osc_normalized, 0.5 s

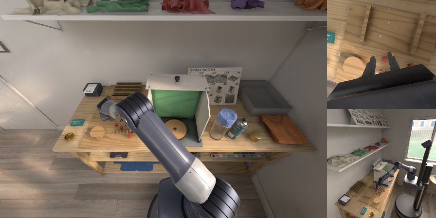R 544 501 97, 36 20 -91, 49 -87 0, 36. Base. Head 0 49. Camera 19 155 786, 66 0 -75, 0 -100 0

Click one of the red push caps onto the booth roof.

[0.006, 0.004, -0.133, 0.000, 0.000, 0.000, 0.35, 0.000, 0.000, 0.000, 0.000, 0.000]
